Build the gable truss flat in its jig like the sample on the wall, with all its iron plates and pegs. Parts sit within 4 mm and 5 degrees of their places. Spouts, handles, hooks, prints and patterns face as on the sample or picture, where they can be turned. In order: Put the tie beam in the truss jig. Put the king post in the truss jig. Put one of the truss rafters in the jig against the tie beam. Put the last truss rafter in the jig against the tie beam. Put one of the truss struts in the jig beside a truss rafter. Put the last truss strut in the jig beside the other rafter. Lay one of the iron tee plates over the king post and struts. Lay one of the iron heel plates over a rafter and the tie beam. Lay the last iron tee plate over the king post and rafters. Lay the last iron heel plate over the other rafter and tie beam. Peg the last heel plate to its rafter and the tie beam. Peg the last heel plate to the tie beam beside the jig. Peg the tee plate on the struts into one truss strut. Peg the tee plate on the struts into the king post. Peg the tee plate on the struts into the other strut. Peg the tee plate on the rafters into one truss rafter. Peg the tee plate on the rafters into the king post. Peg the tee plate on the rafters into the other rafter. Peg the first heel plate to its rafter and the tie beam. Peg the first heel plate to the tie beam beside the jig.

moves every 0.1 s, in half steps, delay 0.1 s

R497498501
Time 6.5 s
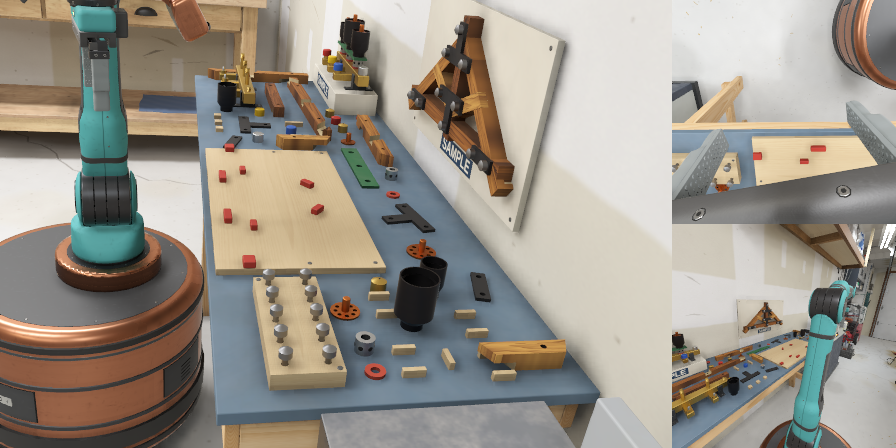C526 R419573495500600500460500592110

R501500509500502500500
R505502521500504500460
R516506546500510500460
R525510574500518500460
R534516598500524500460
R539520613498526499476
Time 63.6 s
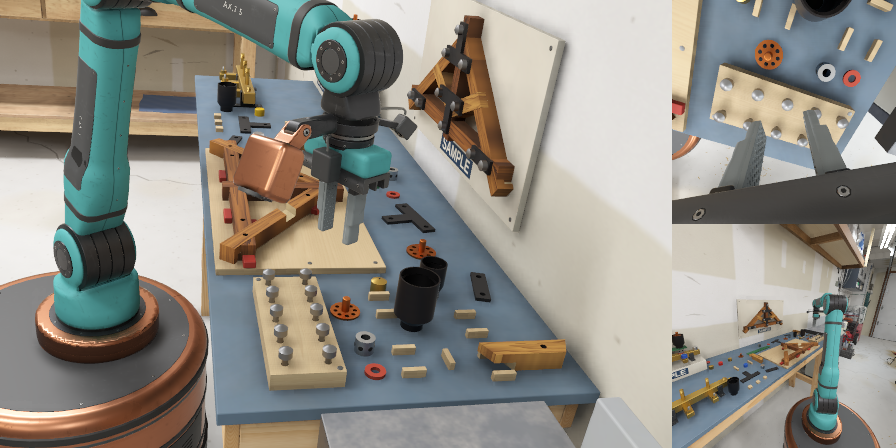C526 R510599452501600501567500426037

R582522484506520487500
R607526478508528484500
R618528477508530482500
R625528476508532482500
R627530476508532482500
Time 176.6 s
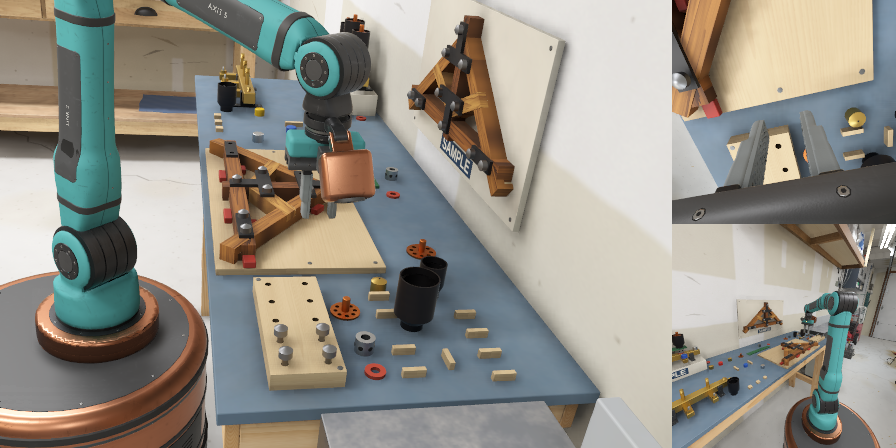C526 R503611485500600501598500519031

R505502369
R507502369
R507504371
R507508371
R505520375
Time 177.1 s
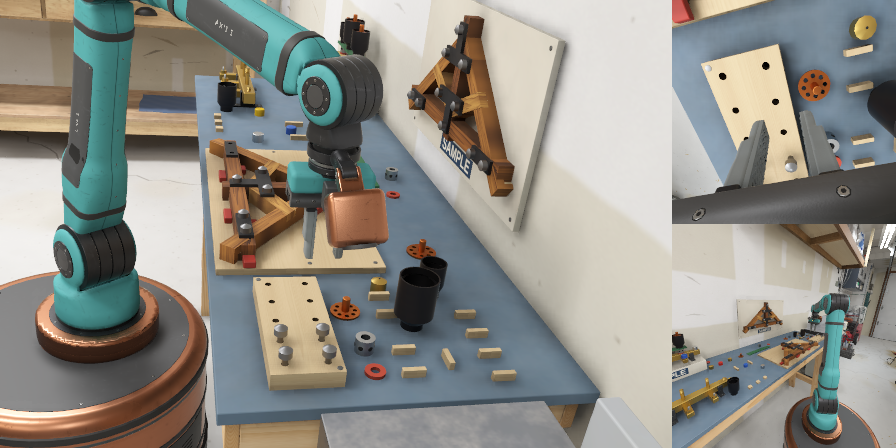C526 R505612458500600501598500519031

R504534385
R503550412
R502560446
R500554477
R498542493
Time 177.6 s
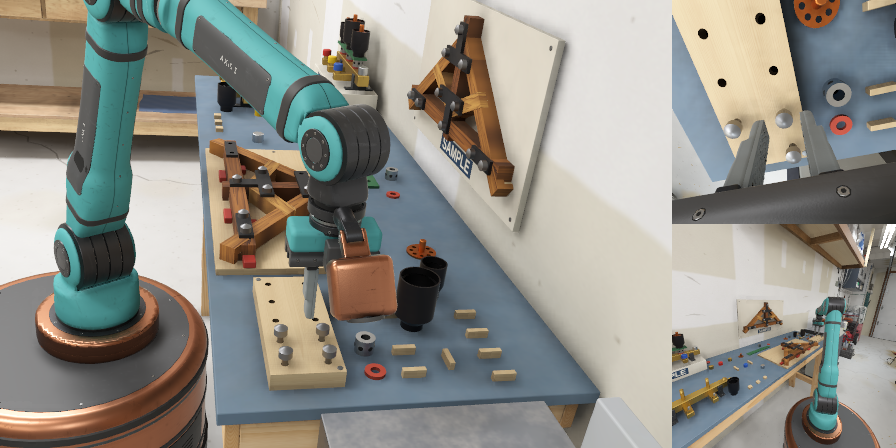C526 R506623437500600501598500519031

R498522499
hold
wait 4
R497496501
R497496503
hold
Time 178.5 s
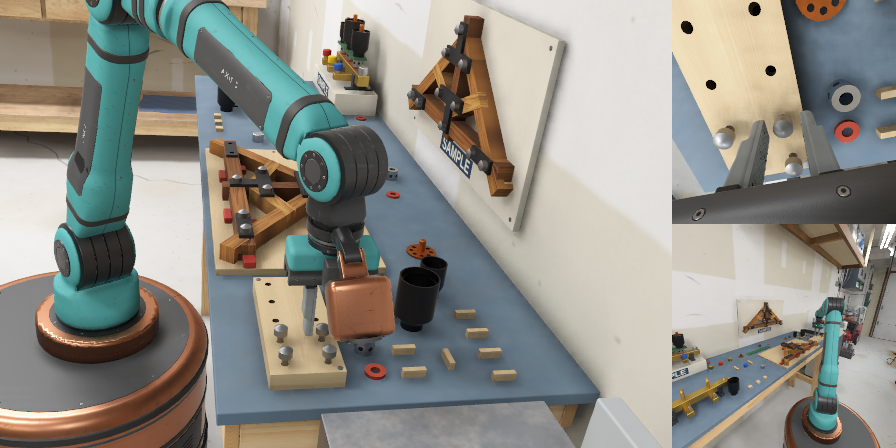C526 R506626437500600500598500519031

hold
hold
R497496501500500500470
hold
hold
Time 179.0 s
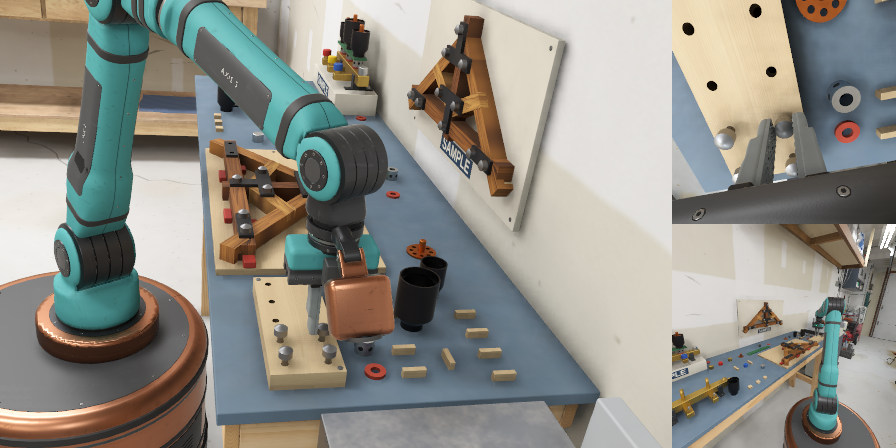C526 R506626437500600501598500519017

hold
R498496499
R498486499
R497470501
R497448508
R498430518
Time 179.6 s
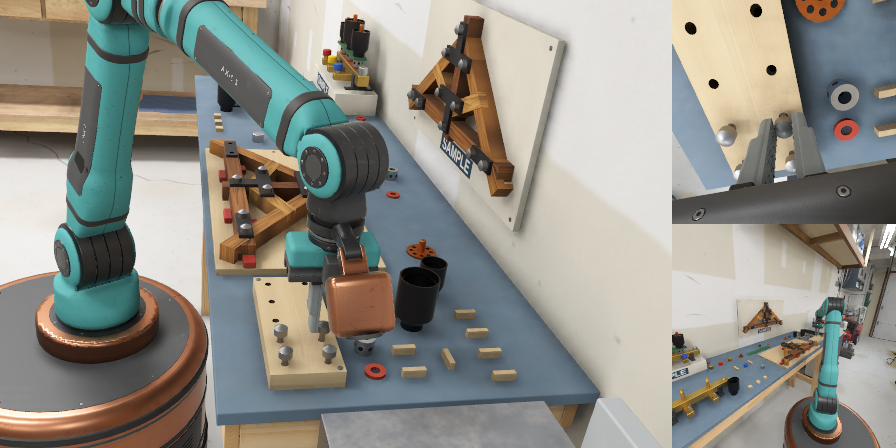C526 R506623437500600501598500519017

R498428548
R500436578
R501452606
R501466619
R503478626
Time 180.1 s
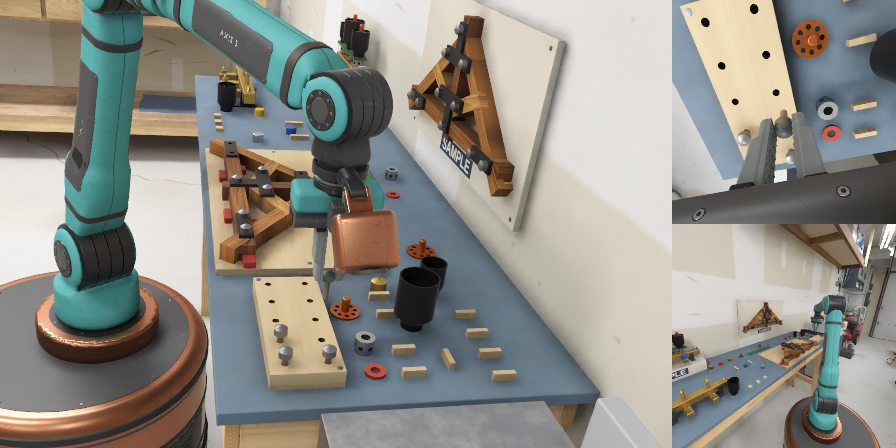C526 R507610452500600500598500519017

R502486628
R502490628
R500490629
R502490630
R502490630
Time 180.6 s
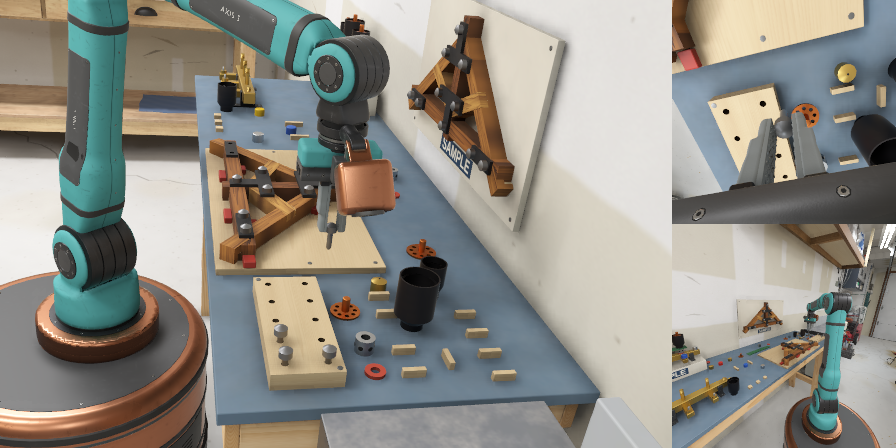C526 R507608477500600500598500519017

R502490628
R502490628
R502490628
R502490630
R502490628
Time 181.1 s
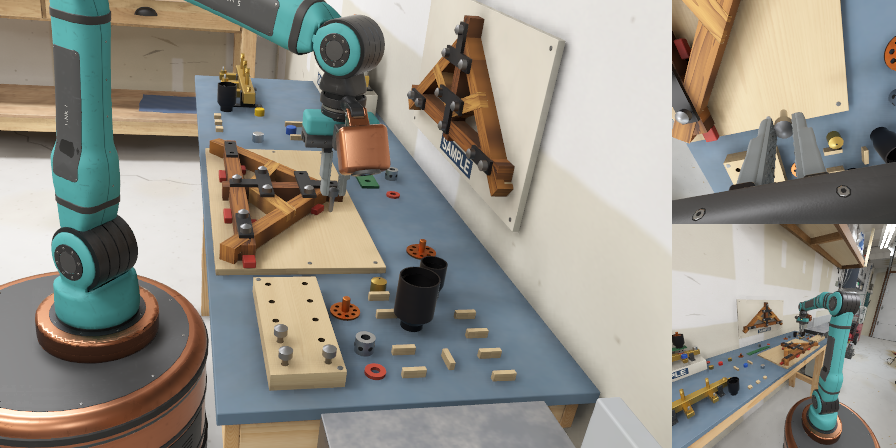C526 R508606509500600500598500519017

R502490630
R502492628
R502494630
R502502628
R503512624
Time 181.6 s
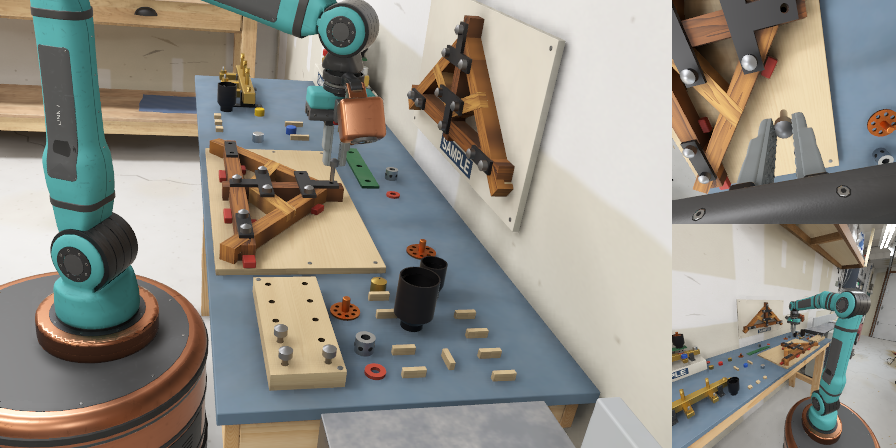C526 R509605538500600500598500519017

R504530605
R503544582
R500546549
R498538523
R498522506
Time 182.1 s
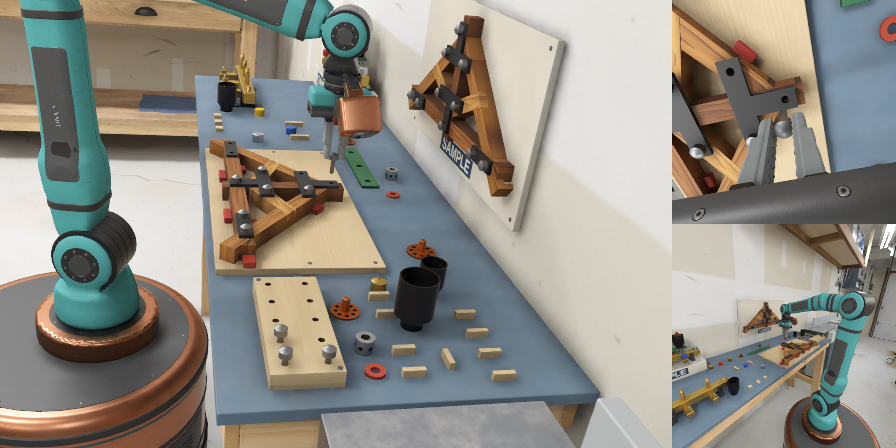C526 R509613557500600500598500519017

hold
hold
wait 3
R499500502
R499504502
R497510501
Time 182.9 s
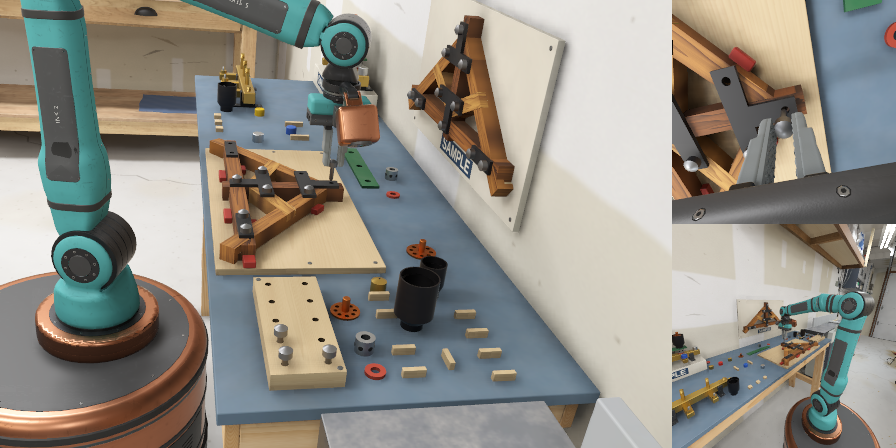C526 R509615558500600500598500519017

R498514499
R498518499
R498518499
R497518501
R497514501
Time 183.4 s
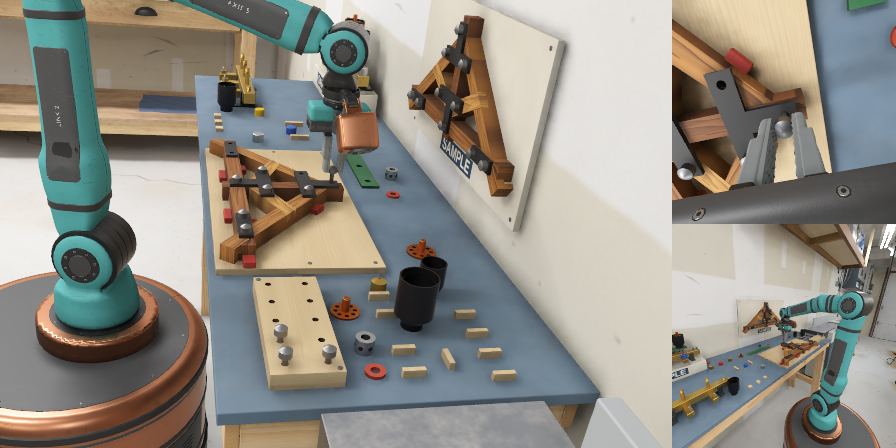C526 R509619558500600500598500519017

hold
hold
hold
R498504499500500500510
R498500499500500500506
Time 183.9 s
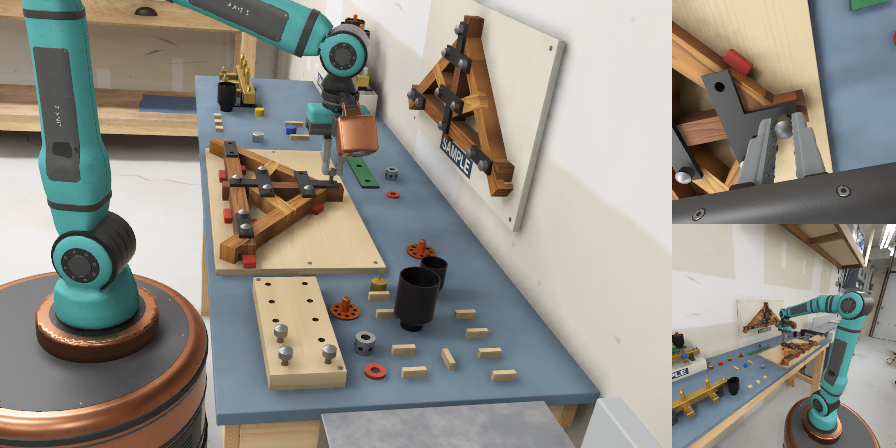C526 R509619558500600500598500519018

R498488499
R498478499
R498476499
R498478499
R498484499
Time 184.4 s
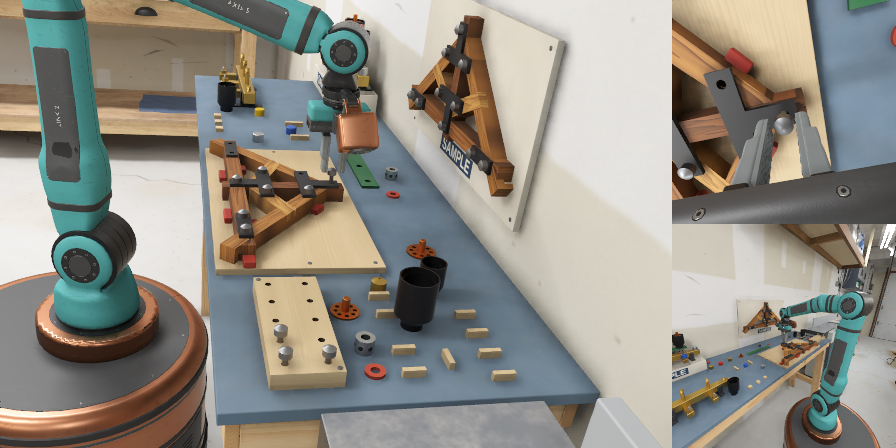C526 R509618558500600500598500519023

hold
hold
R497498501501500498488
hold
hold
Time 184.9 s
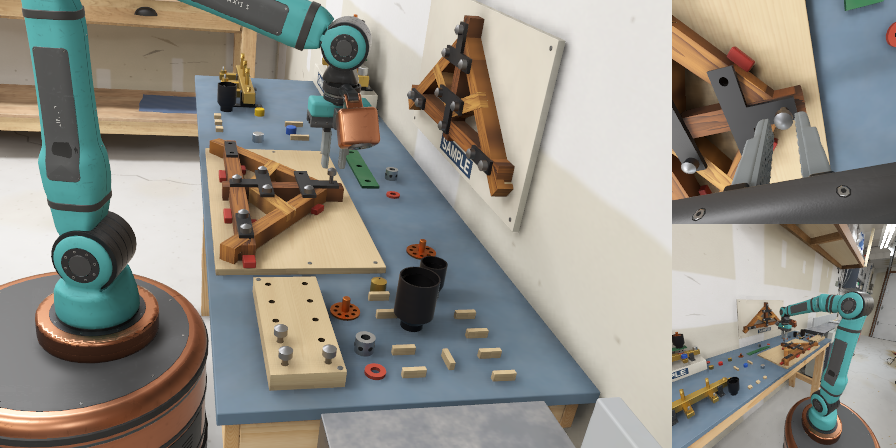C526 R509616558500600500598500519013

hold
hold
R498506499
R498514499
R498526499
R497536501
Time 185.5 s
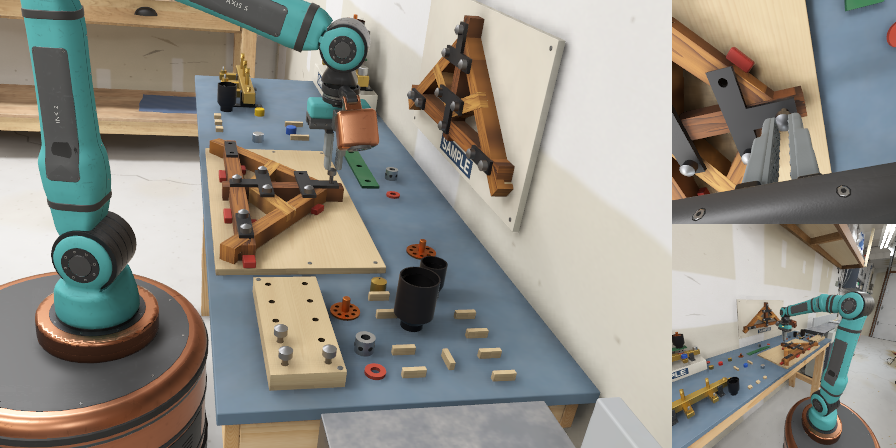C526 R509617558500600501598499519011

R499546502
R499546502
R498536499
R497530501
hold
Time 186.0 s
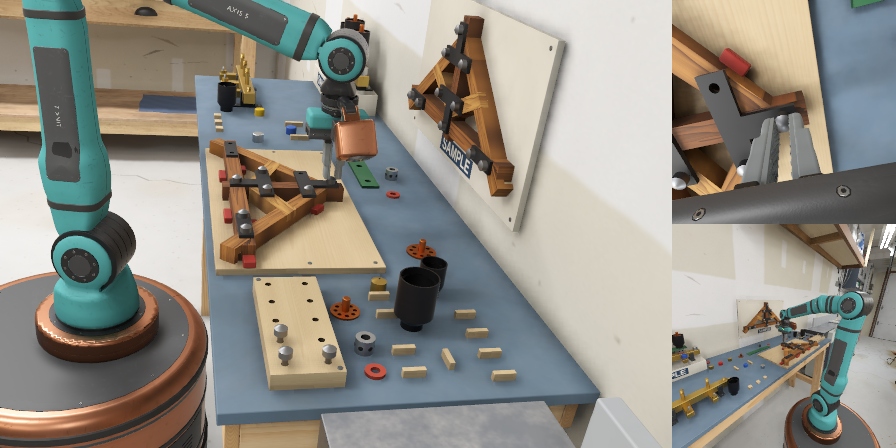C526 R509621558501600500598499519012

hold
R497516501
R498500499
R496474492
R495446479
R489432447
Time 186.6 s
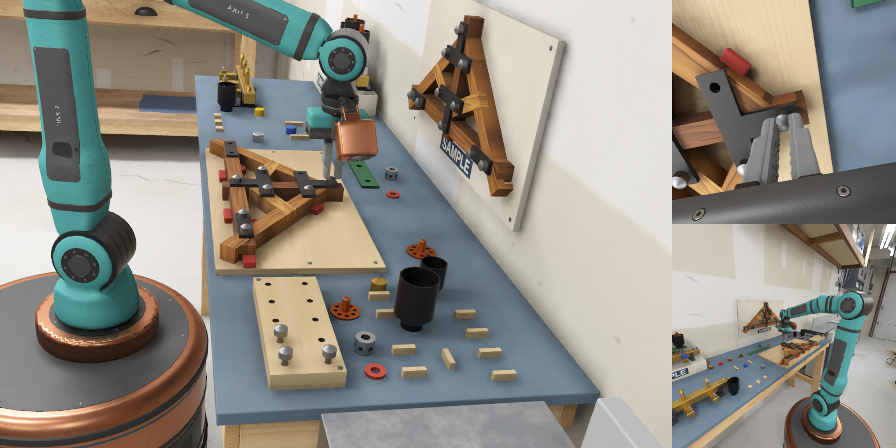C526 R509621557500600500598500519011

R485440414500500500520
R482462386
R481480373
R478492368
R479496366
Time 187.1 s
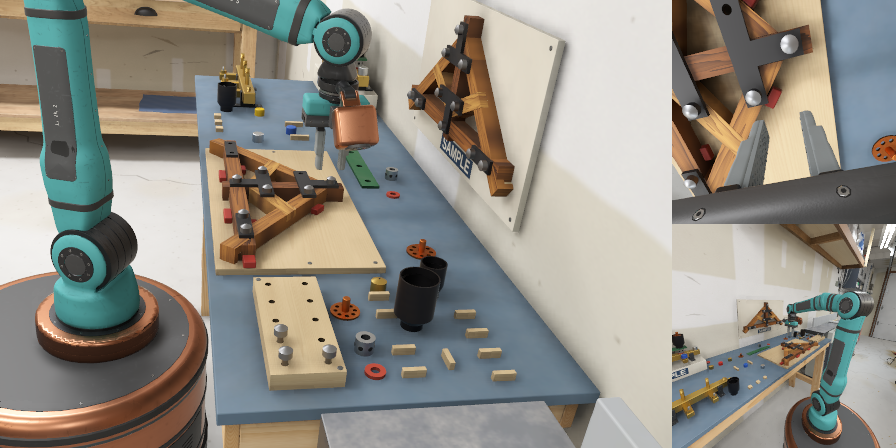C526 R506610535500600501598499519031

R479500366
R479500366
R477502365
R477502365
R479502366
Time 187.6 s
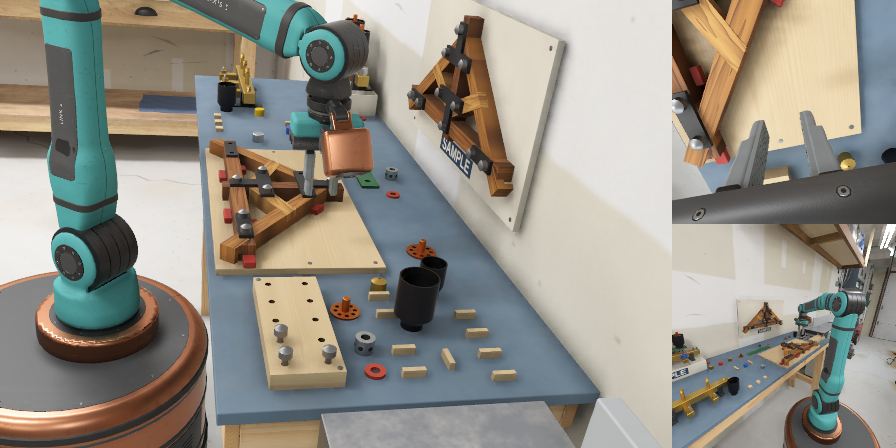C526 R502610505500600501598499519031

R479500366
R479500366
R479500366
R479502366
R478502368
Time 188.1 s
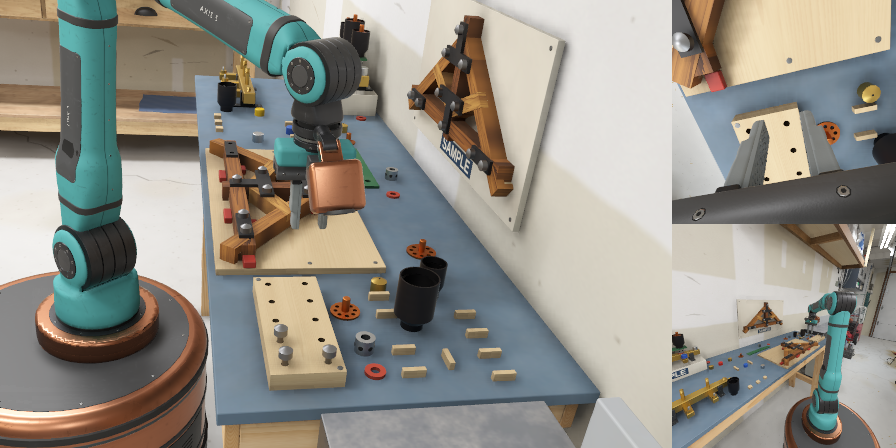C526 R499611478500600501598499519031

R476504367
R478508368
R479520370
R481532379
R484550406
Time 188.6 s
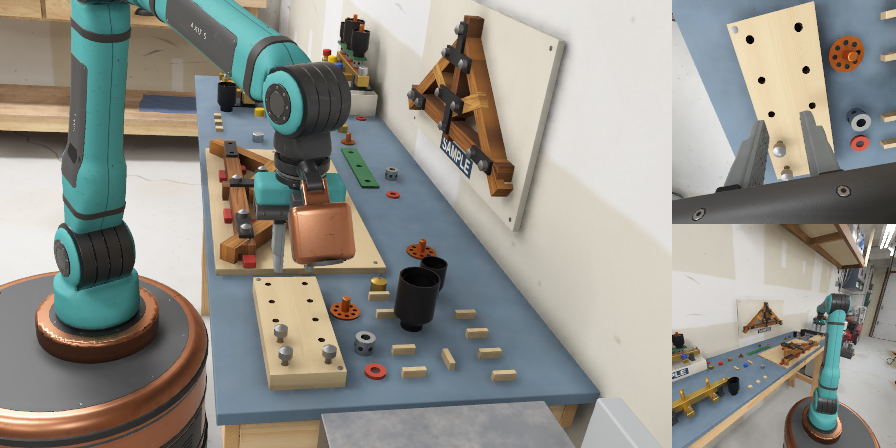C526 R494613445500600501598499519031

R489560439
R495556471
R497542490
R496524499
hold
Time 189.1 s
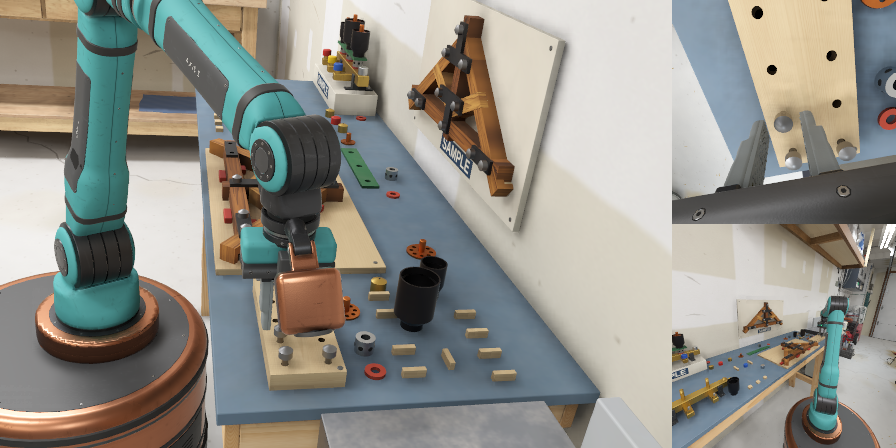C526 R493625434500600501598500519031

R497500501
hold
hold
R497498501498500499470
hold
hold
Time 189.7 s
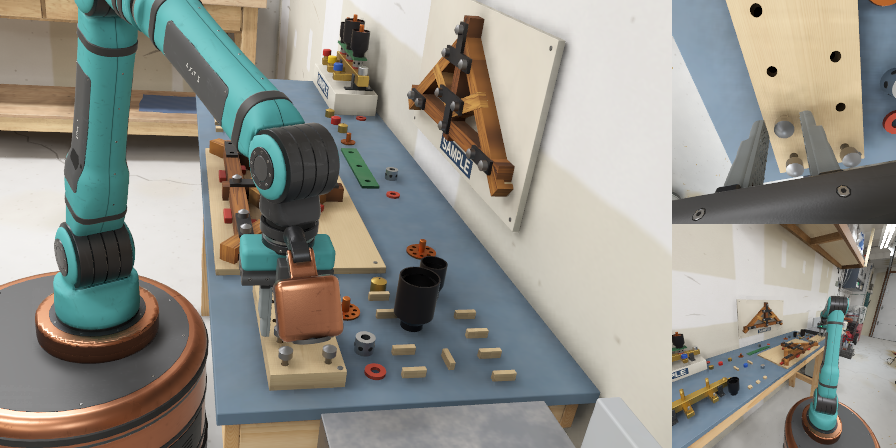C526 R493626434500600500598500519025

hold
R498490499
R498478499
R499458504
R498438512
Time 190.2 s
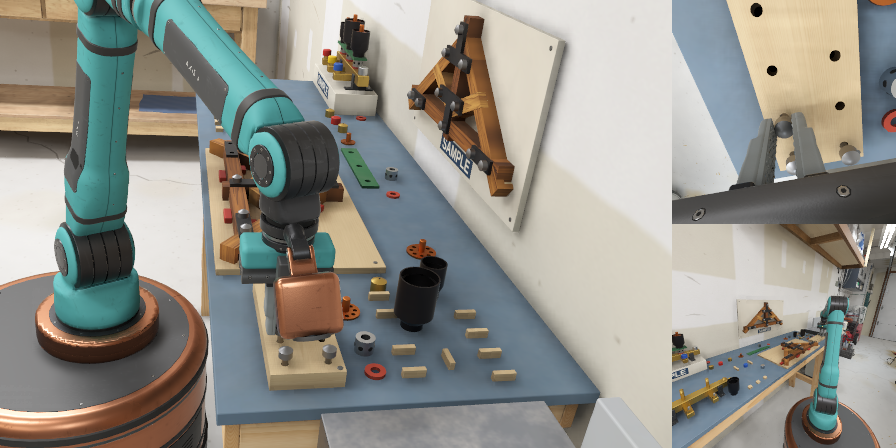C526 R493625434500600500598500519017

R499428534
R499432563
R499444593
R501458613
R500474623502500501500
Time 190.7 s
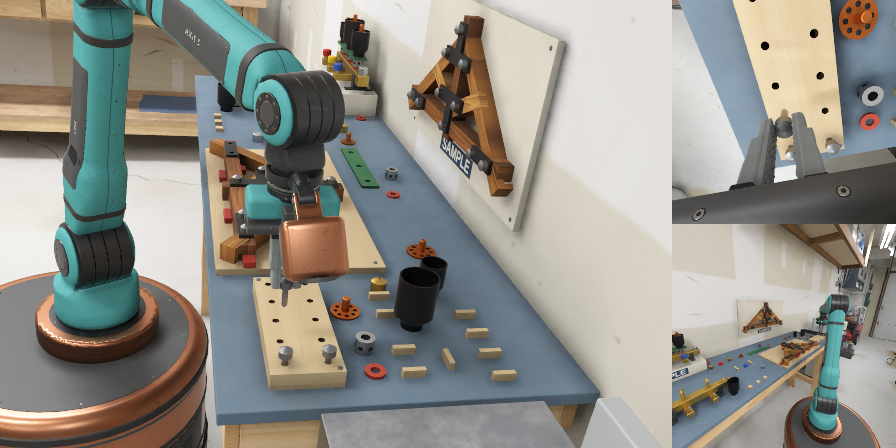C526 R493611446500600499598500519017

R500484627
R500488629
R500490629
R500490627
R500492627
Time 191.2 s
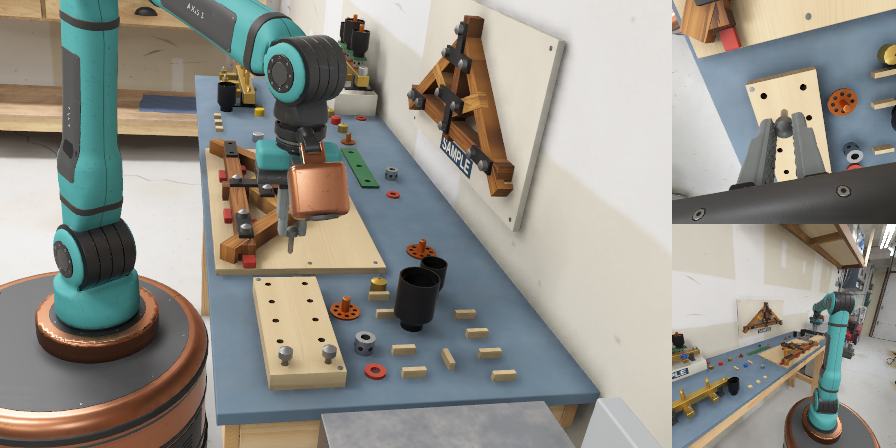C526 R493608472500600500598500519017

R500492627
R500490629
R500490629
R500490629
R502492628
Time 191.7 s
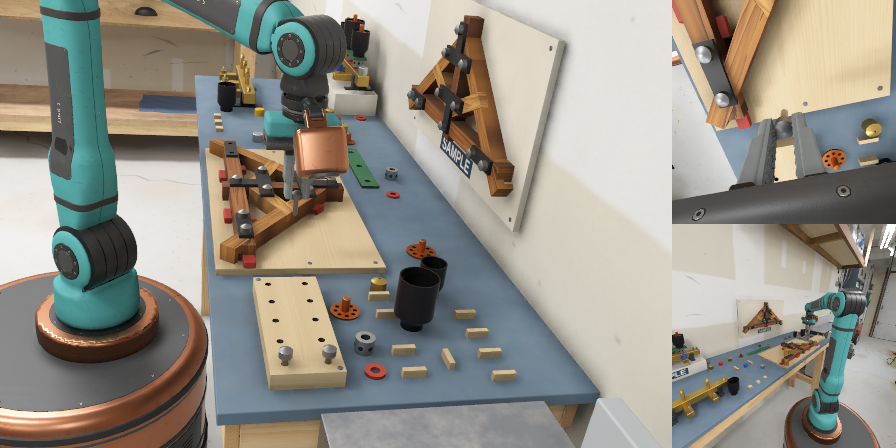C526 R494606504500600500598500519017

R502492628
R502492628
R500490629
R500490629503500499500
R502492630
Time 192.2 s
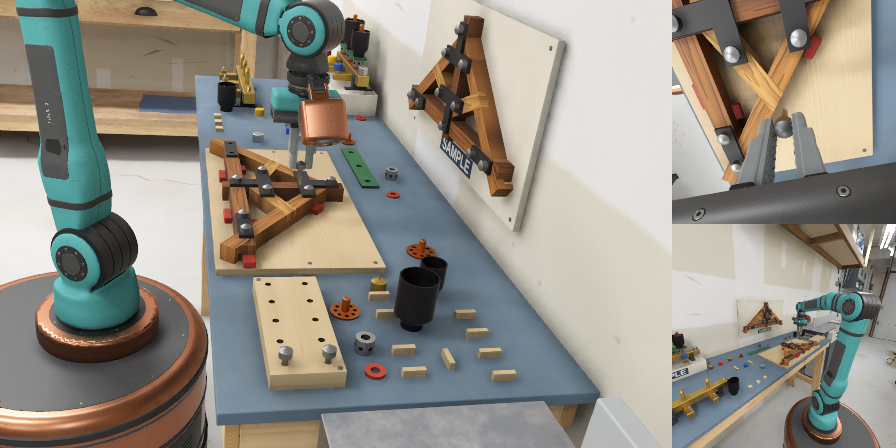C526 R494605533500600499598500519017

R502498628
R502508628
R500522614
R501540596
R501546564
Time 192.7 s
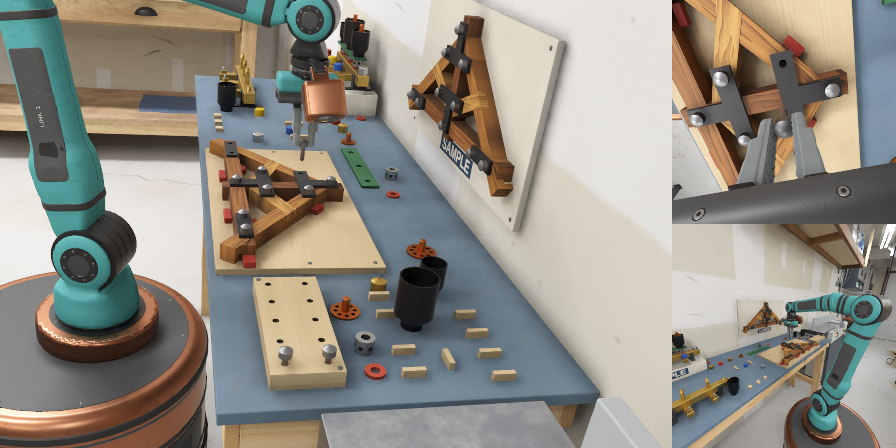C526 R494607560500600500598500519017

R501544534
R500530511
R499516502
hold
hold
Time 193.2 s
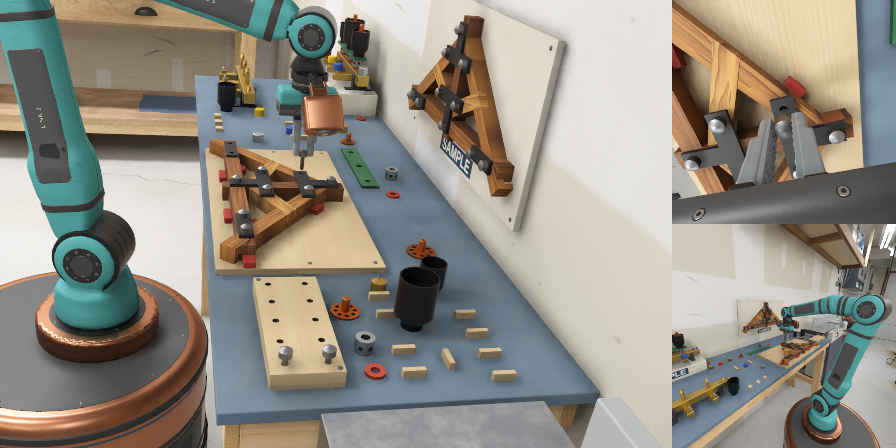C526 R494615566500600501598500519017

hold
hold
hold
R499498497
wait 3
R498500499
R497504501
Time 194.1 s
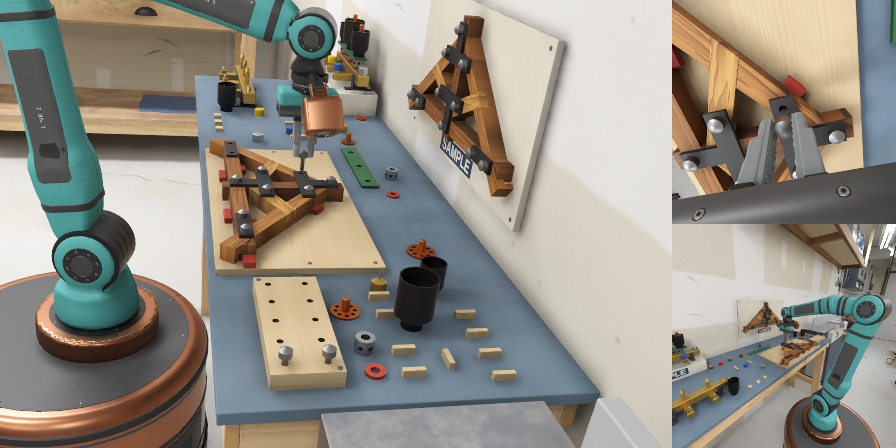C526 R495615566500600501598500519017

R497510501
R497514501
R498518499
R498520499
R498518499
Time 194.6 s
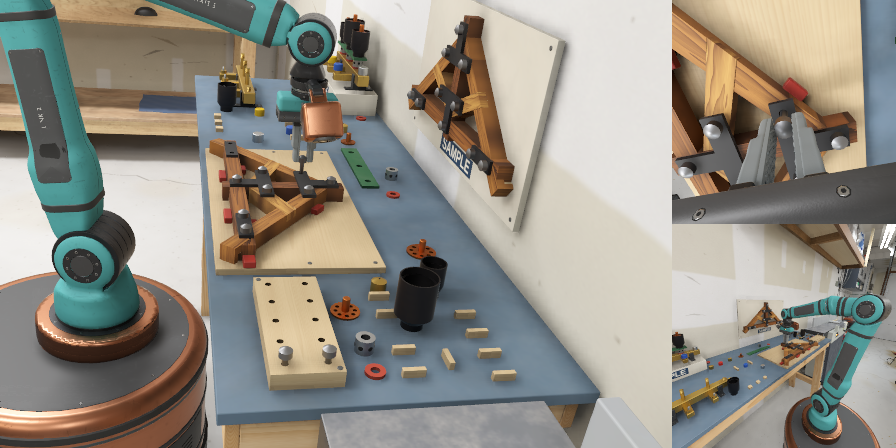C526 R495618566500600501598500519017

R498514499
hold
hold
hold
R498504499500500500510
R498500499500500500506
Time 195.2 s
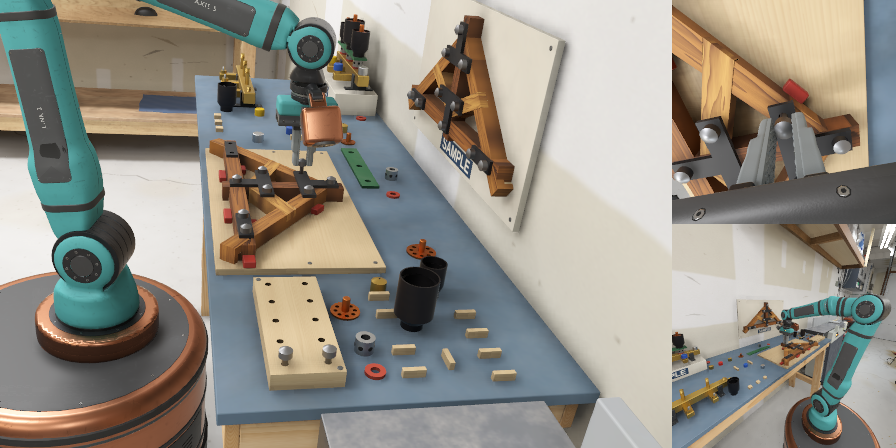C526 R495619566500600501598500519017

R498492499
R498482499
R498476499
R498478499
R498484499
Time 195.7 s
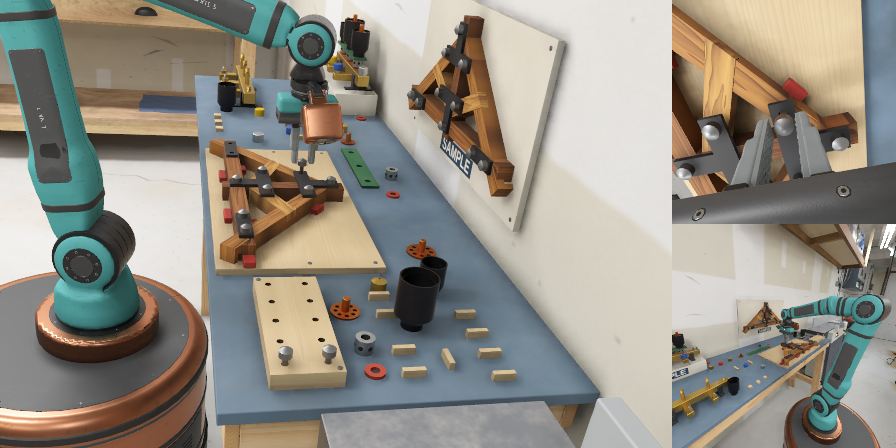C526 R495618566500600501598500519023

hold
hold
R498498499500500500488
hold
hold
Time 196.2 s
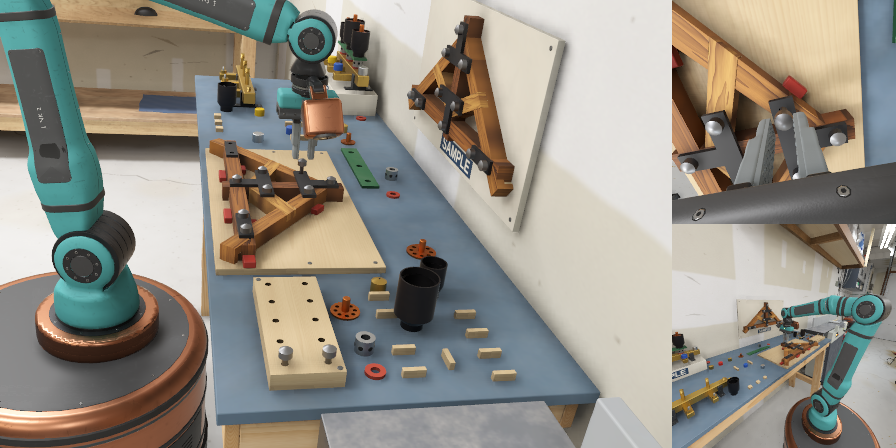C526 R495616566500600501598500519010

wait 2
R498506499
R498516499
R498528499
R497538501
R497546501
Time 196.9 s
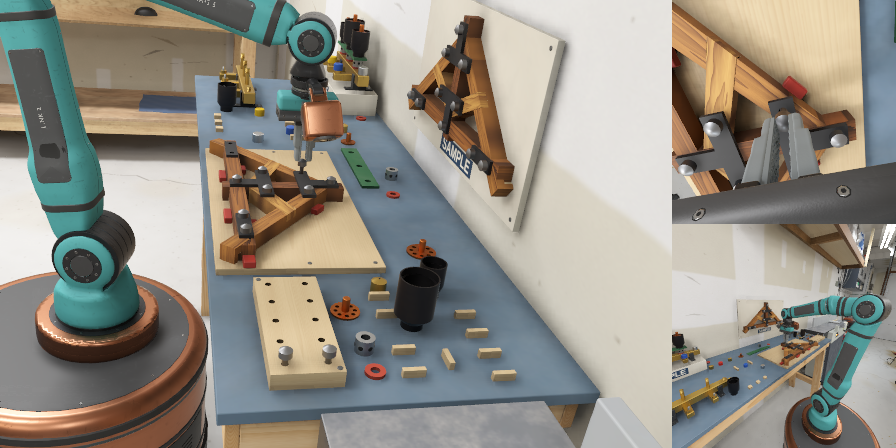C526 R495618566500600501598500519011

R498546499
R498538499
R498530499
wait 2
R498518499
R498502499
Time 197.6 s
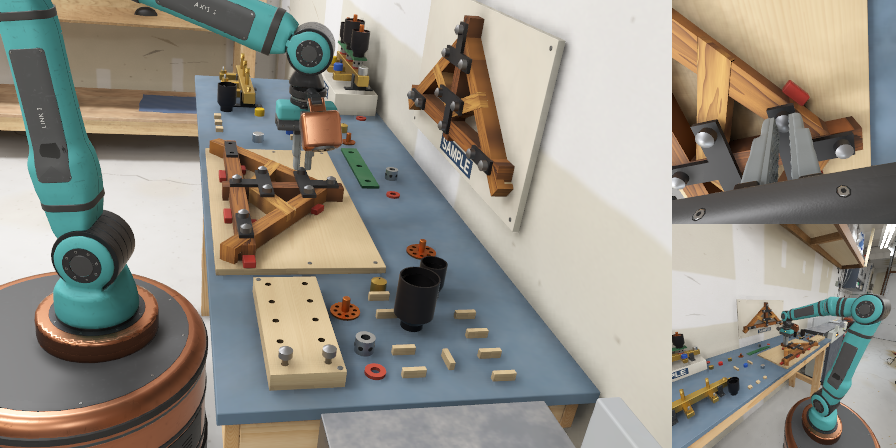C526 R495621566501600500598499519012

R500478494
R500450483
R502436452
R504440421500500500520
R508460393
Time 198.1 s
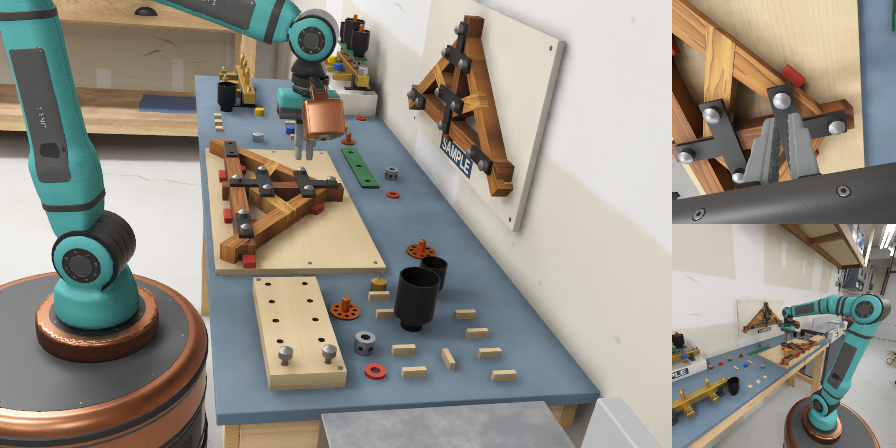C526 R495614561500600501598500519011

R508476380498500499500
R509490372
R509496370
R512500369
R512502369
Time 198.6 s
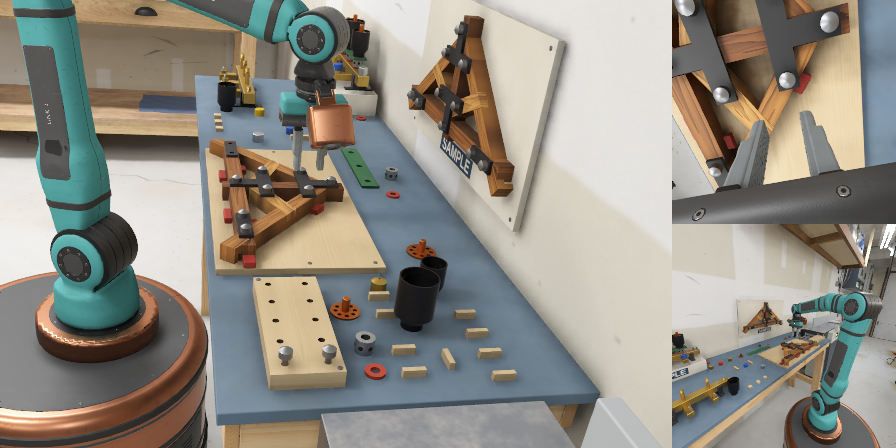C526 R498610534500600501598500519031

R510500368
R510502368
R509500370
R509502370
R509502370
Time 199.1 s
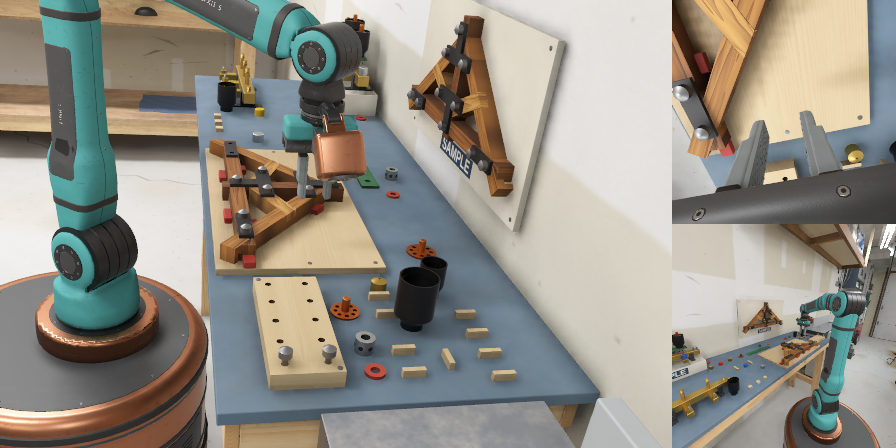C526 R501610505500600501598500519031

R509502370
R509502370
R509500370
R509500370
R509500370
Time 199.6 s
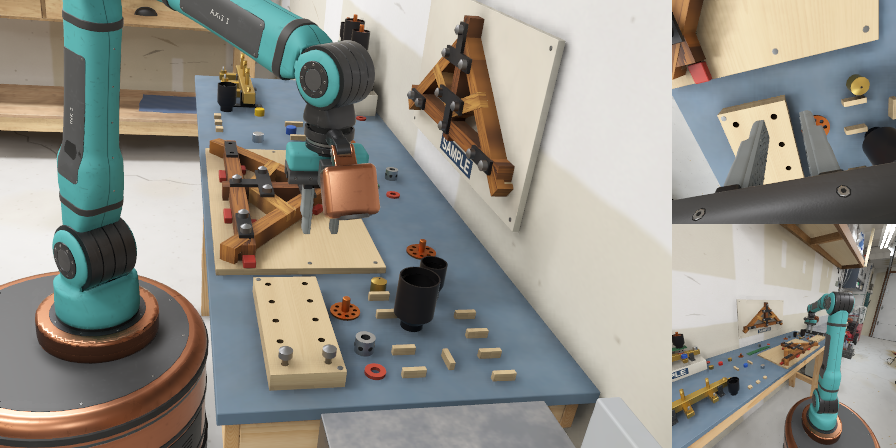C526 R504611472500600501598500519031

R509502370
R510502372
R510504372
R510508374
R509520376
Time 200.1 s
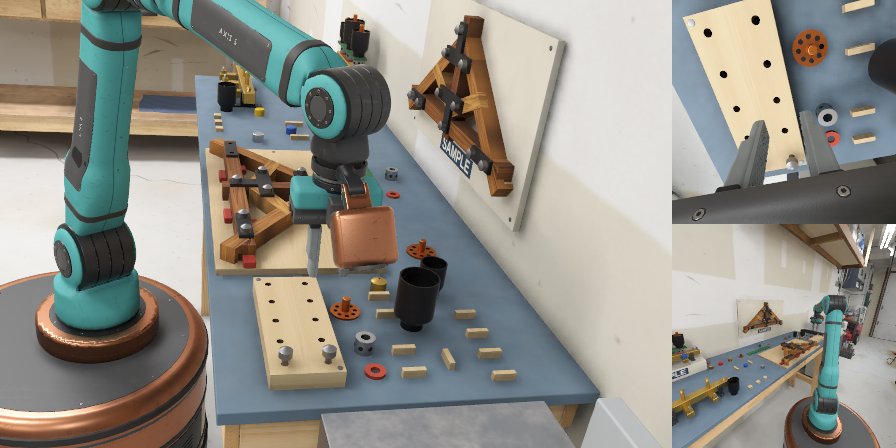C526 R507612443500600500598500519031

R508534386
R506550415
R501558448
R500552477
R498540493
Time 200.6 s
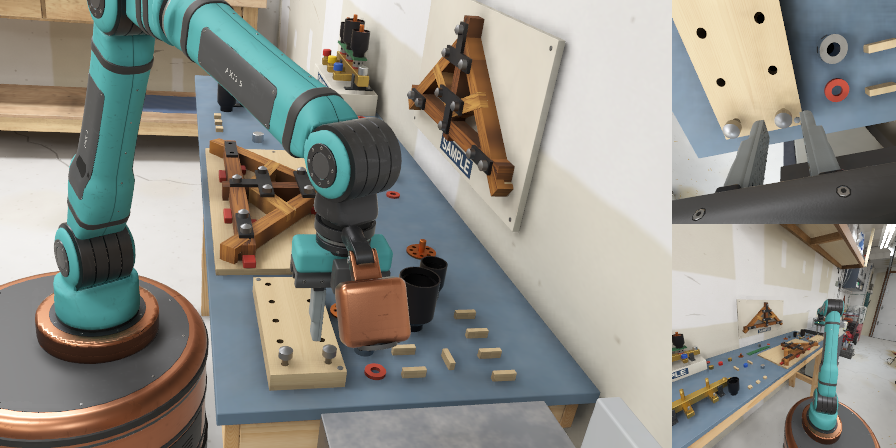C526 R508623425500600500598500519031

R498522499
hold
hold
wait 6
R497496503500500500470
hold
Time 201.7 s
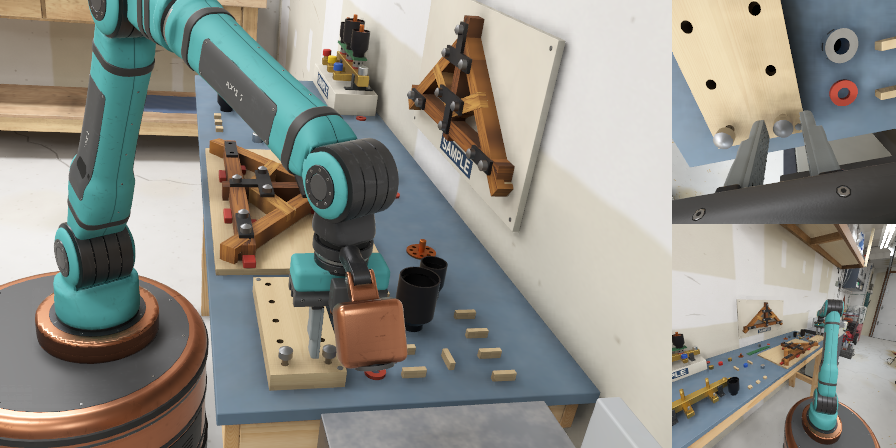C526 R508626425500600500598500519031

hold
hold
R498490499
R498478499
R497458503
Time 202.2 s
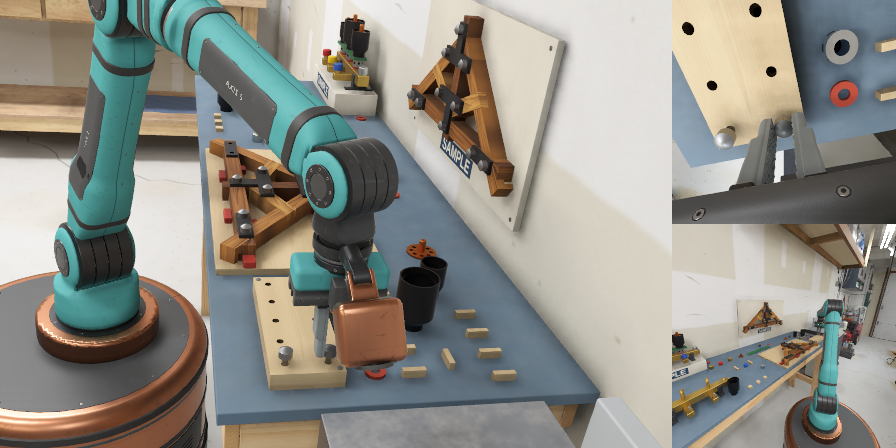C526 R508625425500600500598500519017

R494438511
R488428534
R480430565
R472444594
R466460611
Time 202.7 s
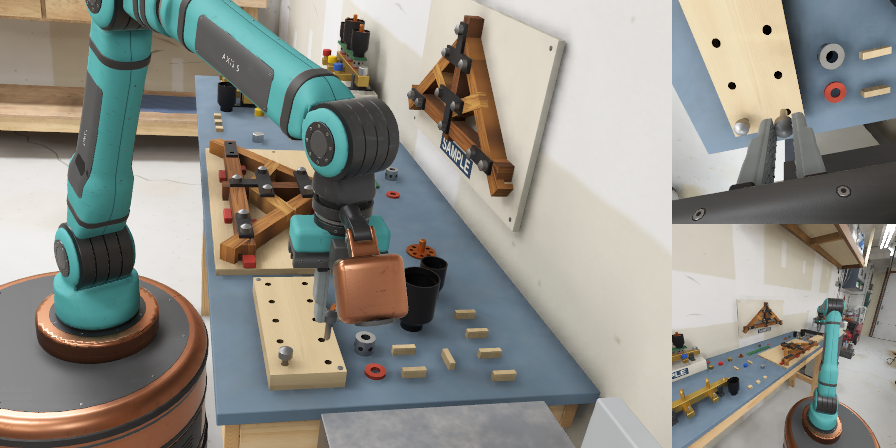C526 R506613432500600500598500519017

R461476620
R459486623
R460490626
R461492624
R461494624
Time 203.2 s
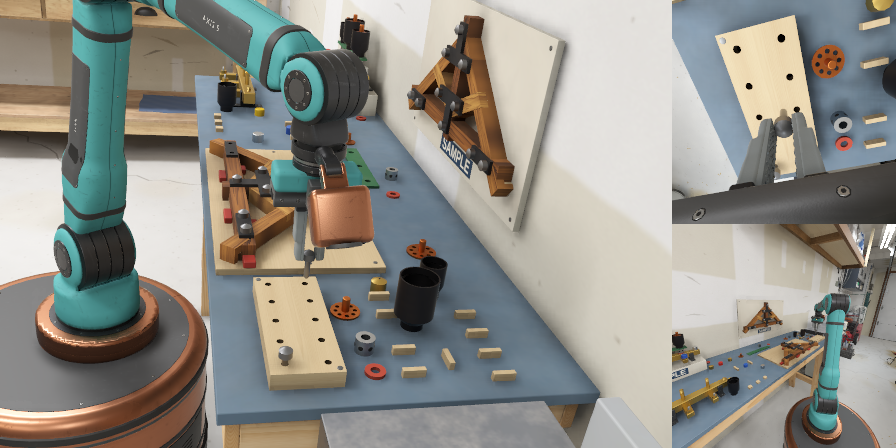C526 R499608457500600500598500519017

R461494624
R461492624
R461492624
R461492624
R460492626
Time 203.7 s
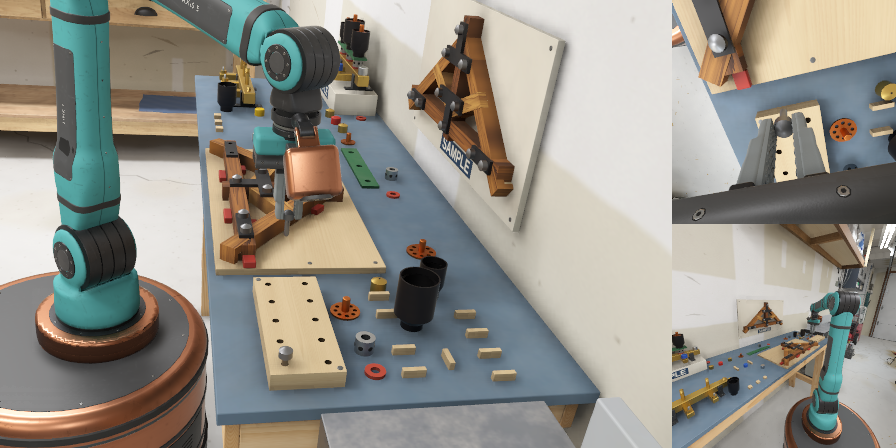C526 R489607487500600499598500519017

R460492626
R460492626
R461492624
R461492624
R461492624
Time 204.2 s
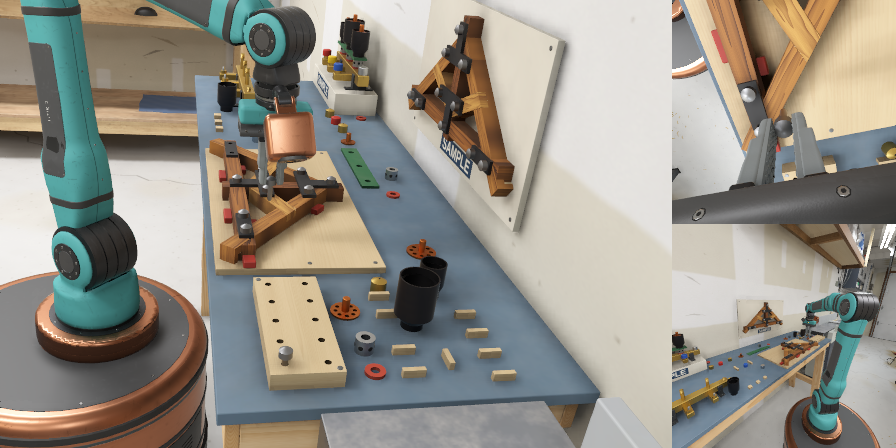C526 R482606513500600499598500519017

R461492624
R460494626
R461492624
R463492625
R463492625
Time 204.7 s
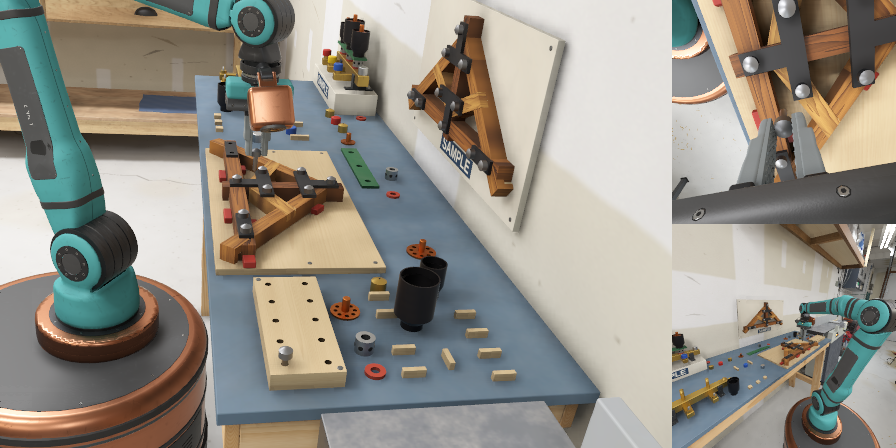C526 R472605544500600499598500519017

R464494623
R462494620
R463494618
R464494617
R467496613
